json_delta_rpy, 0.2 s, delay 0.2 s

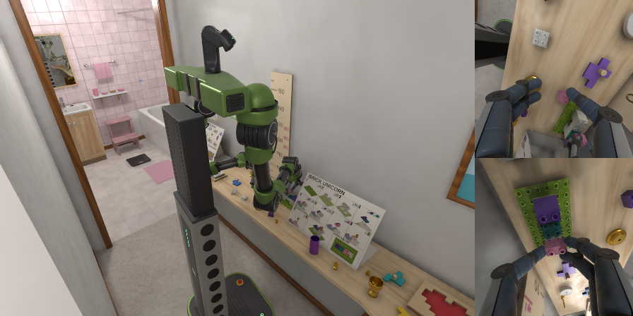R 492 60 941, -13 19 -97, -99 -4 12, 21, tips 0 -19 144, 12 24 147, -12 15 145. L 343 173 973, 0 0 -100, 91 41 0, 37, tips 0 28 146, 12 -27 147, -12 -27 146. Base. Camera -403 -953 1893, 42 77 -47, 86 -50 -5

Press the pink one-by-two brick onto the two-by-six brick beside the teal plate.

{"right": {"position": {"x": 0.0, "y": 0.4, "z": -5.1}, "rotation": {"roll": -0.2, "pitch": -0.9, "yaw": -0.2}, "grip": 0.05, "middle": {"middle_x": 0.0, "middle_y": 1.3, "middle_z": 0.9}}}
